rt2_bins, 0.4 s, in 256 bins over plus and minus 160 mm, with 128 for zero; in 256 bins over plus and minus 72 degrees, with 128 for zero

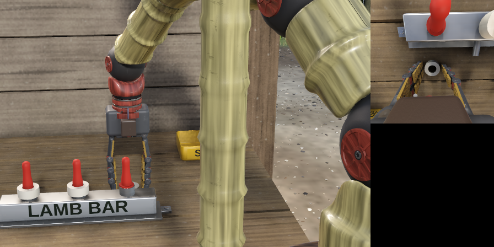R 684 385 25, 0 0 -100, -18 98 0, 55. Camera -577 209 604, 94 4 -33, 4 -100 0

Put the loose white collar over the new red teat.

0 128 128 128 128 128 128 187
